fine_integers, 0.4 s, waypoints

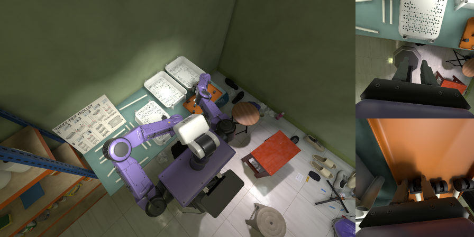R 501 -543 19, -2 25 -97, -100 -8 0, 34. L 308 -78 276, 16 0 -99, -3 -100 -1, 33. Base. Camera 1 140 1259, 34 -28 -90, -68 -74 -2
50073,-54277,1905,-21754,20036,2766,3411,30765,-7845,27589,-31263,533,-2503,3321,0,0,0

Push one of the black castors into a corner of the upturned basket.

50109,-54199,1694,-21697,19981,2842,11,30813,-7877,27580,-31260,533,-2497,3321,4,0,2
